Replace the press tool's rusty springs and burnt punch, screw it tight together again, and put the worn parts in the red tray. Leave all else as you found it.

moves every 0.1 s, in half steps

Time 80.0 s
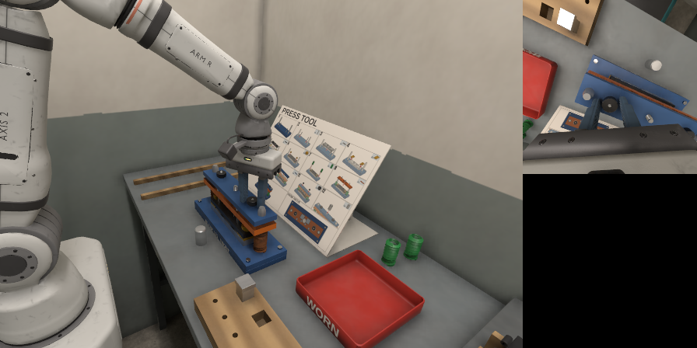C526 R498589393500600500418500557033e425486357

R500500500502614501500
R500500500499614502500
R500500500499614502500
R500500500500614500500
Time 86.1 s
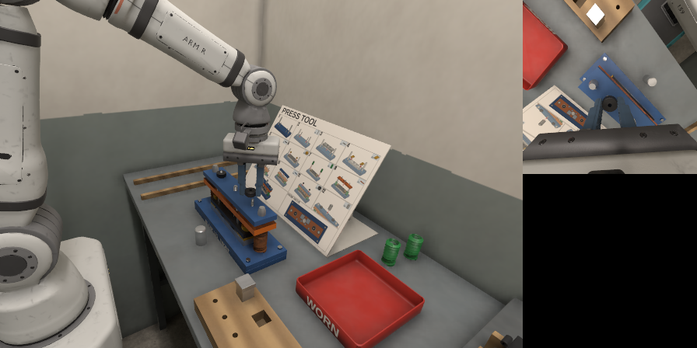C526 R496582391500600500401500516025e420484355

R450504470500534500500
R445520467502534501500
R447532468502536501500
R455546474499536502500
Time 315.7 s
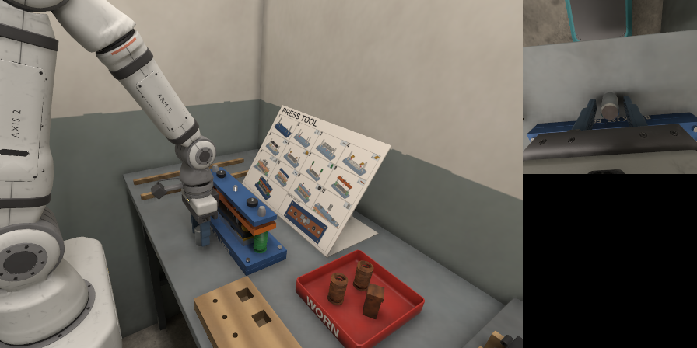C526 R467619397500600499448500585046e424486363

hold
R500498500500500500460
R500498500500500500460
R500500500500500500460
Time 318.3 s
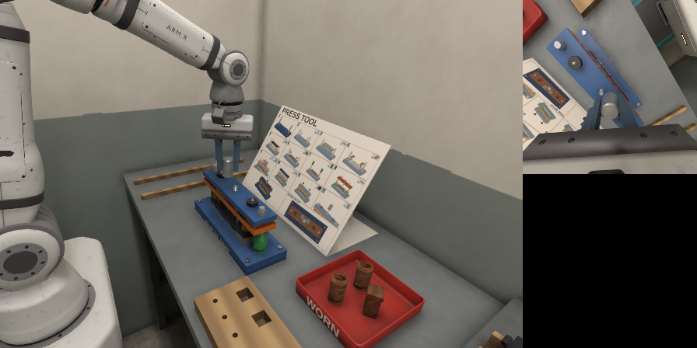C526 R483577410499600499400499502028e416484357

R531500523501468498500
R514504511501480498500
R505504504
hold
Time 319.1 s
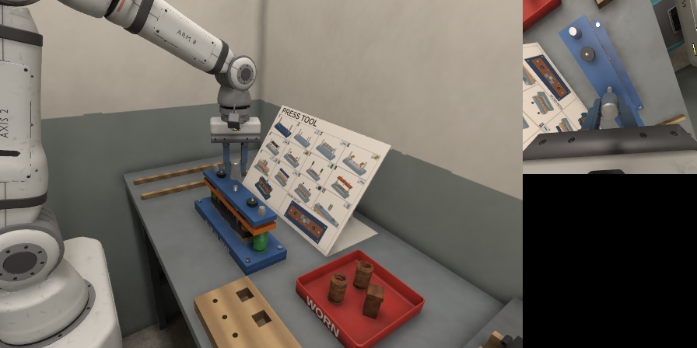C526 R487580411500600500401500487028e420485360

R502516484
R502512491
R500508497
R498508499
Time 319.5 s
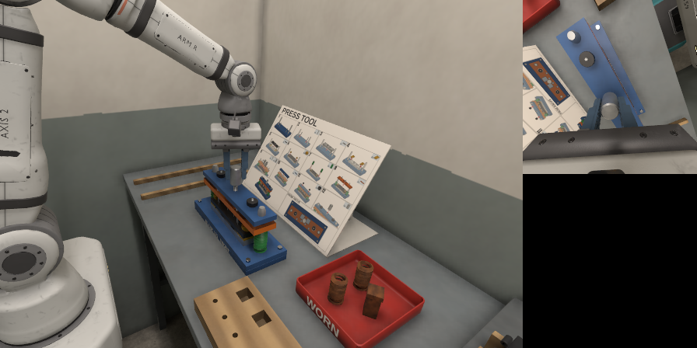C526 R487583410500600500401500487028e420485359

R500510500
R500510500
R500510500
hold
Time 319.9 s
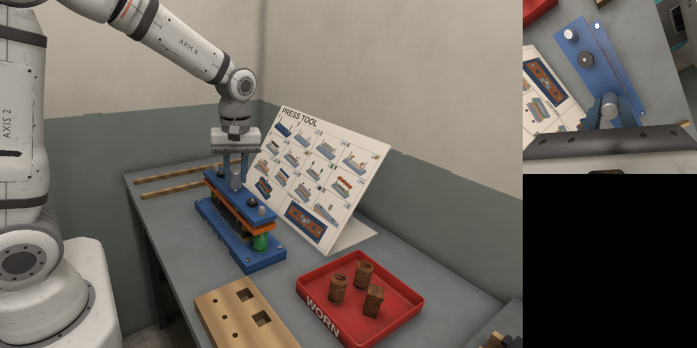C526 R487585410500600500401500487028e421485360

hold
hold
R500502500
R500506500500508500500
R500506500499544502500
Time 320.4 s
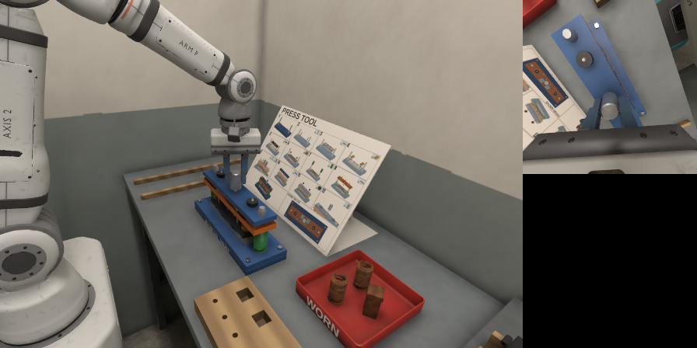C526 R487586410500600500401500489028e421485360

R500502497500584500500
R500502497500604500500
R500502497499608502500
R500502497499610502500
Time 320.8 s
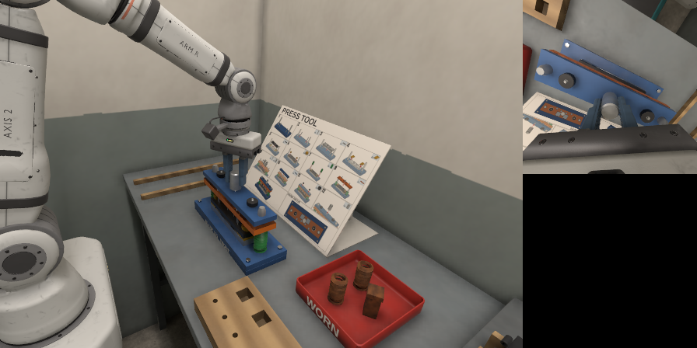C526 R487586410500600500411500546028e421485360

R498502499500610503500
R498502499500610503500
R498502499500608503500
R498502499502608501500
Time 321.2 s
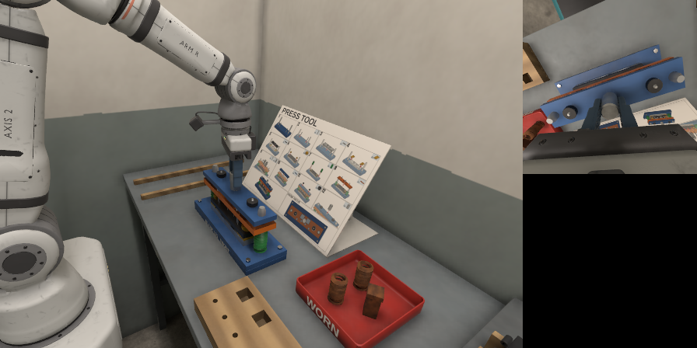C526 R487586410501600500471501596028e421485361

R498502499502608501500
R498502499502608501500
R498502499502610501500
R498502499503610502500
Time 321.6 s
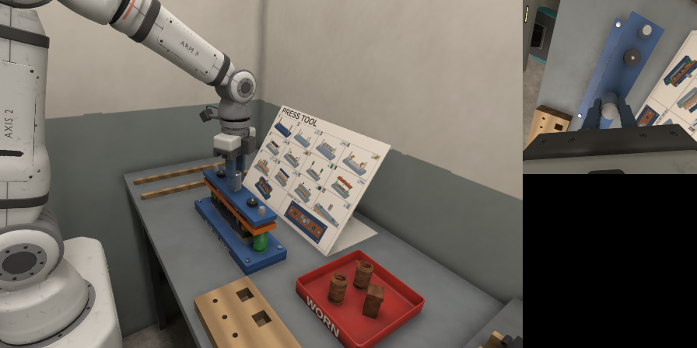C526 R487586410500600499557501582028e422485361

R498502499503608502500
R498502499503608500500
R500502500503608500500
R500502500503608500500
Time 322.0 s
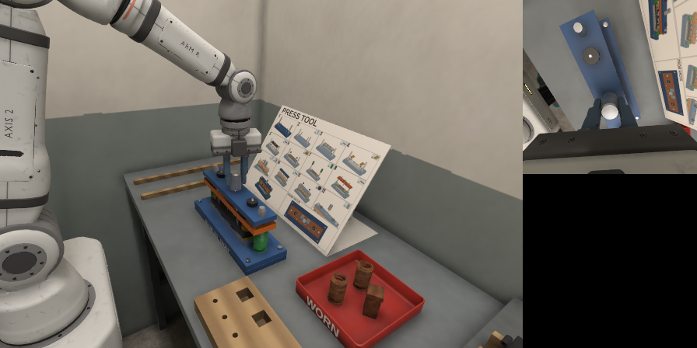C526 R487586410500600499598500517028e422485361

R500502500503610500500
R500502500503610500500
R500502500503602500500
R500502500503564500500
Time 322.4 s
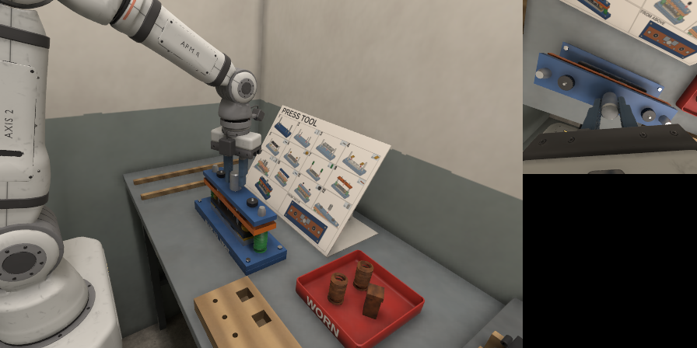C526 R487586410500600499582500443028e422485361

hold
R500502500501504498500
hold
hold
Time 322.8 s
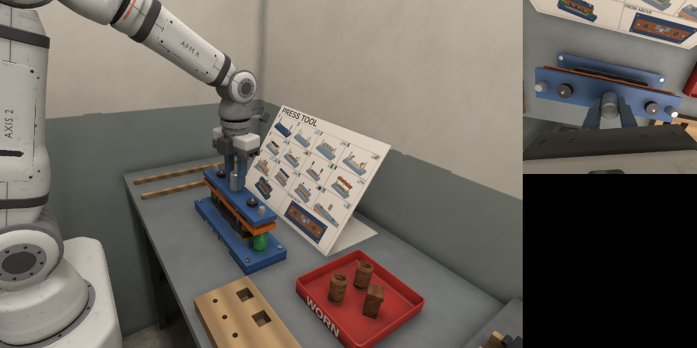C526 R487586410500600499575500434028e422485361

R500504500501498498510
hold
hold
R500500500
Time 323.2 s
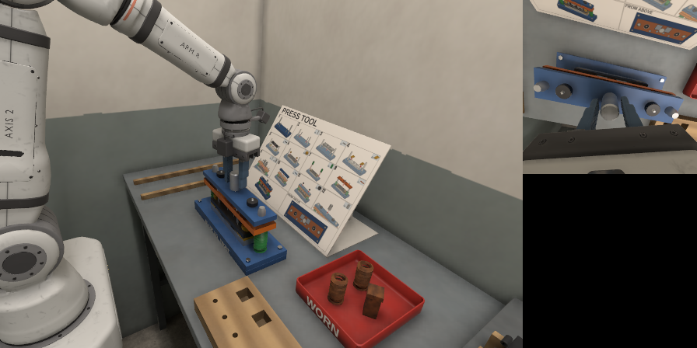C526 R487587410500600500576500435038e422485361

R500498500500492500500
R500498500500454500500
R500500500500412500500
R498500499500390500500
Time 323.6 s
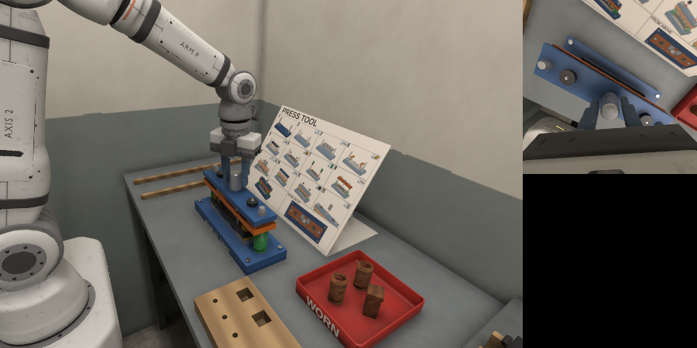C526 R487587410500600500596500472038e422485361

R500500500500386500500
R500500500500386500500
R500500500500386500500
R500498500500386500500
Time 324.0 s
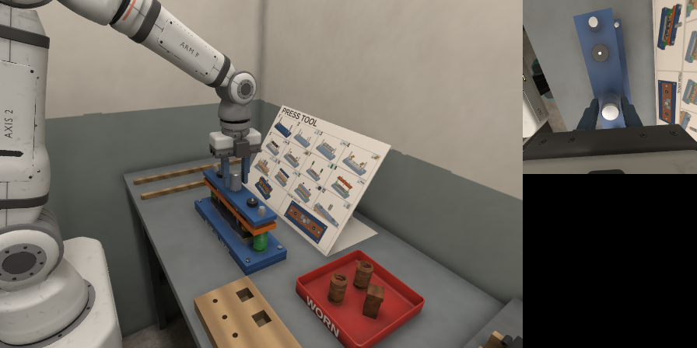C526 R487587410500600500585500553038e422485361

R500498500500386500500
R501500498500386500500
R501500498500386500500
R500500500500386500500
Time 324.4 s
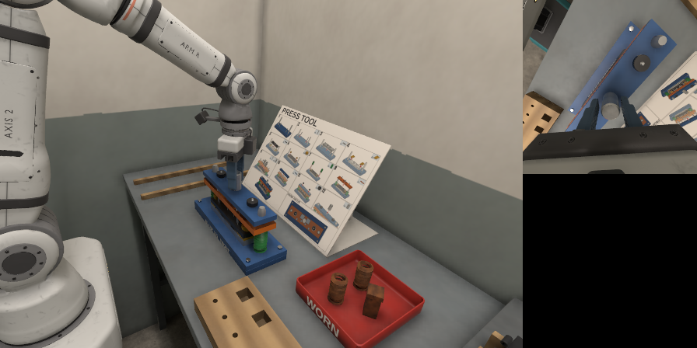C526 R487586410500600500517500598038e422485361

R500500500500386500500
R500500500500386500500
R500498500501386498500
R500498500501386498500
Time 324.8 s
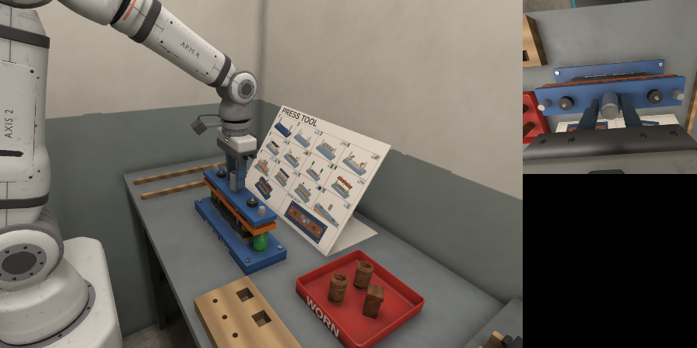C526 R487586410500600500439500579038e422485361

R500500500498386499500
R500500500498386499500
R500500500500386500500
R498498499500386500500
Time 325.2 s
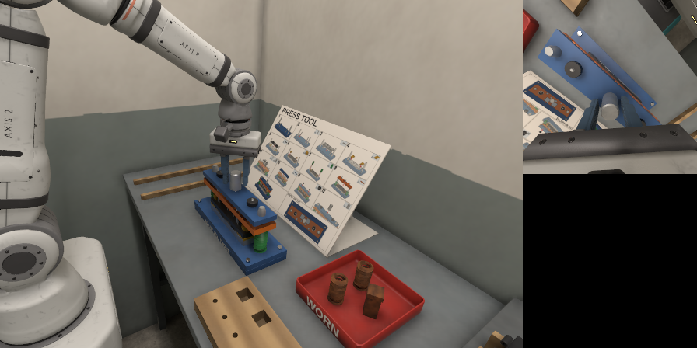C526 R487586410500600500400500507038e422485361

R500500500500386500500
R500500500501386498500
R500500500501386498500
R500498500500386497500
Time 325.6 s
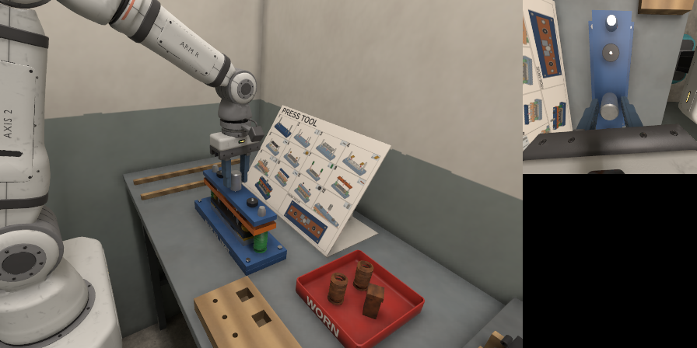C526 R487586410500600500428500431038e422485360

R500500500498386499500
R500500500498386499500
R500500500500386500500
R500498500500386500500
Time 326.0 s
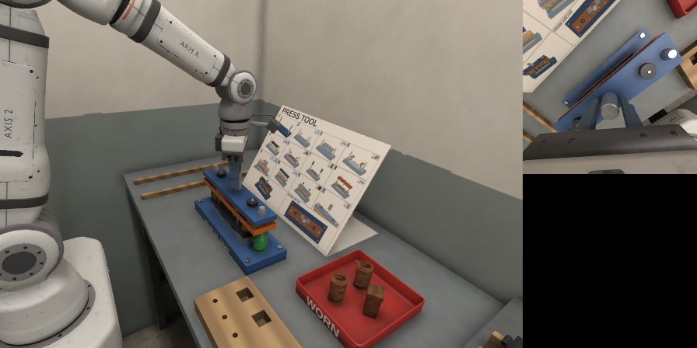C526 R487586410500600500503500400038e422485361

R500498500500394500500
R500500500500432500500
hold
hold
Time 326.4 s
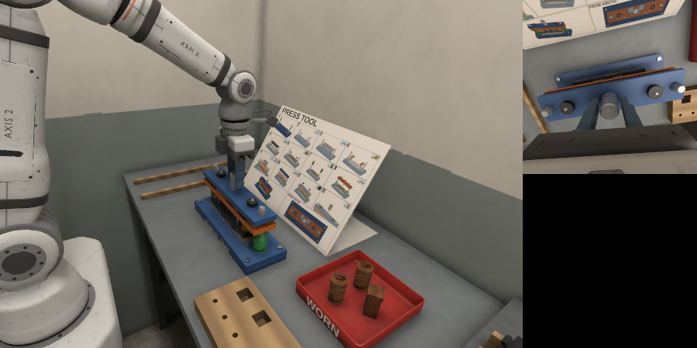C526 R487586410500600500542500409038e422485361

hold
R500500500500500500463
hold
hold
hold
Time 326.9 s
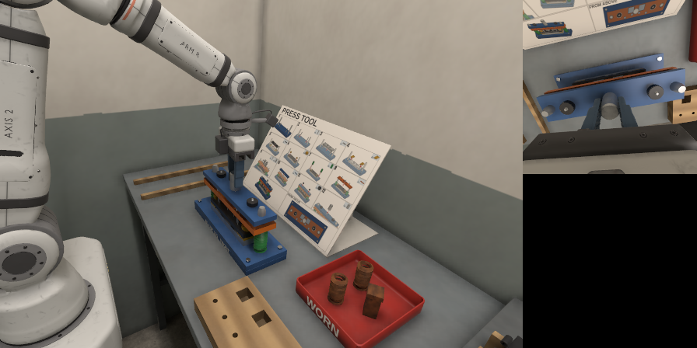C526 R487586410500600500543500410027e422485361

hold
hold
R501498498500526500500
R501498498500570500500
R501500498500602500500
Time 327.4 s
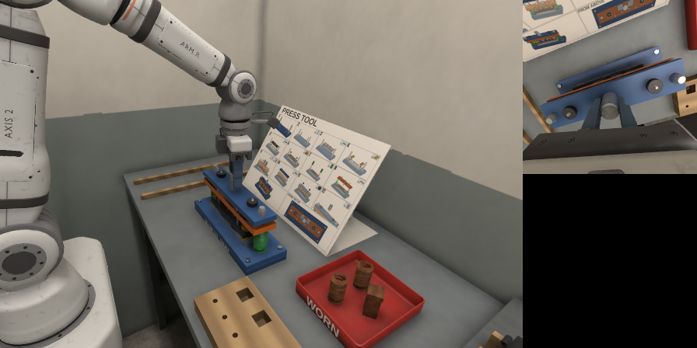C526 R487586410500600500521500402027e422485361

R501500498500612500500
R501500498500614500500
R501500498500616500500
R501500498500616500500
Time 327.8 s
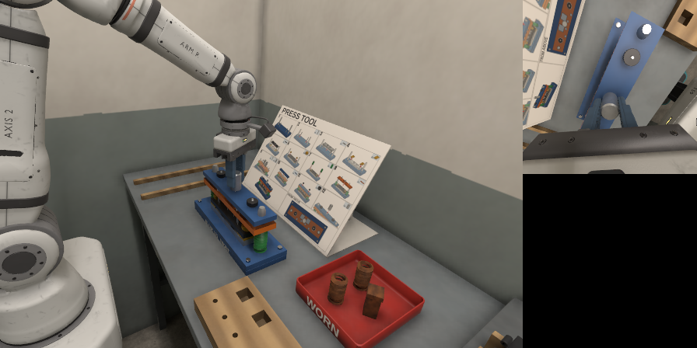C526 R487586410500600500442500418027e422485361

R500500497502616501500
R500500497502614501500
R501500498502614501500
R501500498502616501500
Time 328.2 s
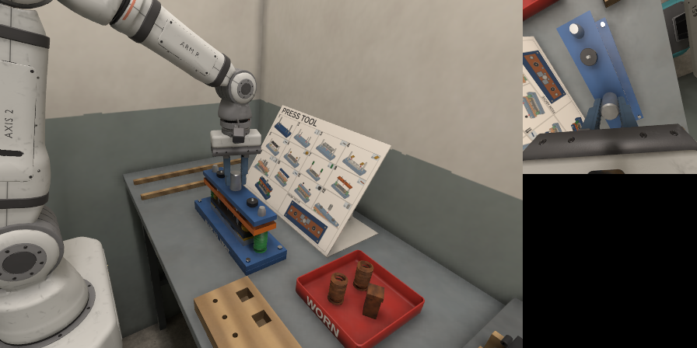C526 R487586410500600500401500488027e422485361

R500500500502616501500
R500500500502616501500
R500500500502616501500
R500500500502614501500
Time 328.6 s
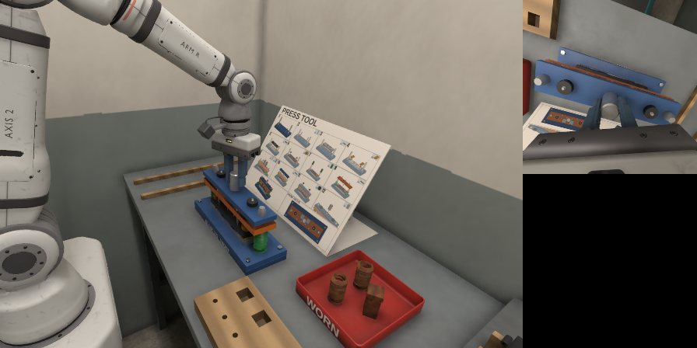C526 R487587410500600499425500566027e422485361

R500500500502614501500
R500500500502614501500
R500500500502614501500
R500500500502614501500
